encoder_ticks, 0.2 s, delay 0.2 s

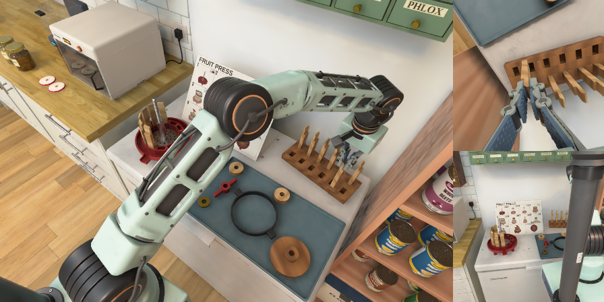R joints 13 53 -29 60 28 65 -23, 637 -302 171, 14 -4 -99, 30 95 0, 6. Torso joints 406. Base. Camera 27 -236 815, 55 32 -77, 51 -86 1
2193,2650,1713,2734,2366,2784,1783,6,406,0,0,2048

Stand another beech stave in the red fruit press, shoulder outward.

2018,2511,1679,2984,2330,2686,1924,0,406,0,0,2048
